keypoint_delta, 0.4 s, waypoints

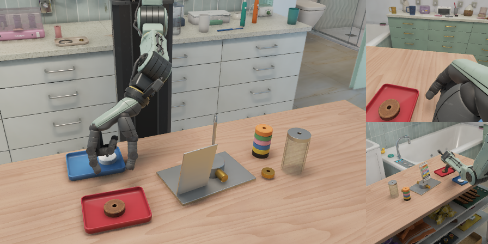R -150 522 727, 12 85 -52, -98 0 -22, 37, tips 19 18 149, 20 95 150, 8 53 89, -14 48 80. Camera 1438, 1 48 88, 100 -3 0

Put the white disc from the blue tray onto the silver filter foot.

R519504568446502478446501526t501499500i500500500m500500500r500500499
